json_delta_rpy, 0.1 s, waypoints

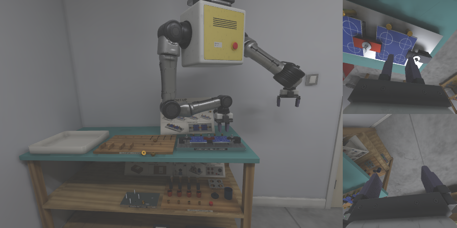R -119 -560 1037, 1 0 -100, -76 -65 -1, 94. L -22 -71 926, 0 0 -100, -45 -89 0, 31. Base. Camera -714 638 1228, 87 -45 -20, -47 -88 -4

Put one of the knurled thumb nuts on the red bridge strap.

{"right": {"position": {"x": 0.4, "y": 0.2, "z": -0.6}, "rotation": {"roll": 0.1, "pitch": 0.1, "yaw": -0.1}}, "left": {"position": {"x": 73.5, "y": 96.6, "z": -2.2}, "rotation": {"roll": -0.1, "pitch": -0.4, "yaw": 14.8}, "grip": 0.47}, "base": {"forward": 0.1, "left": 0.1, "turn_left": 0.0}}
